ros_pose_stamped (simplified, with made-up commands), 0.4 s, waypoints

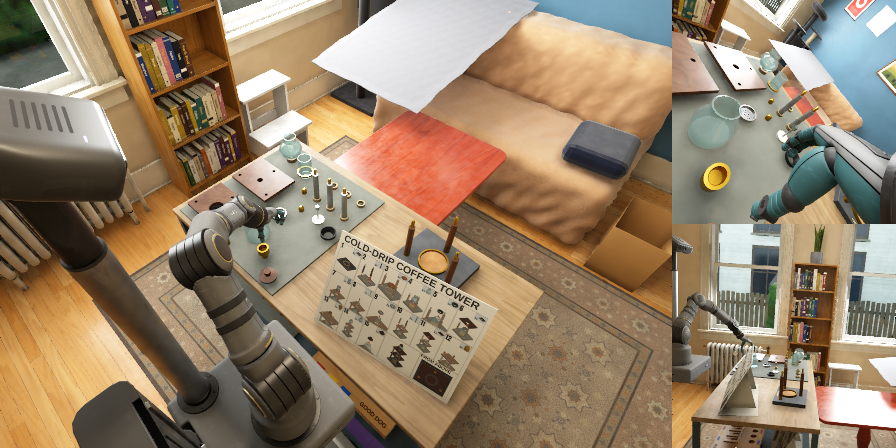R 344 433 157, 0 -1 -100, 96 28 0, 70, tips 13 -2 105, 18 81 105, 4 81 105. Base. Camera -33 -267 1063, 45 48 -75, 73 -69 -1
pose: {position: {x: 0.3444, y: 0.4329, z: 0.1573}, orientation: {x: 0.601, y: 0.799, z: -0.003, w: 0.002}}
gripper: {position: 0.0698}
thumb: {thumb_x: 0.0130, thumb_y: -0.0016, thumb_z: 0.1046}
index: {index_x: 0.0177, index_y: 0.0808, index_z: 0.1050}
middle: {middle_x: 0.0036, middle_y: 0.0808, middle_z: 0.1052}
base: {forward: 0.0000, left: 0.0000, turn_left: 0.000}

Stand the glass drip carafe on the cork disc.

pose: {position: {x: 0.3602, y: 0.5621, z: 0.1320}, orientation: {x: 0.488, y: 0.873, z: 0.000, w: 0.002}}
gripper: {position: 0.0696}
thumb: {thumb_x: 0.0131, thumb_y: -0.0026, thumb_z: 0.1043}
index: {index_x: 0.0179, index_y: 0.0801, index_z: 0.1056}
middle: {middle_x: 0.0035, middle_y: 0.0808, middle_z: 0.1053}
base: {forward: 0.0000, left: 0.0001, turn_left: 0.000}
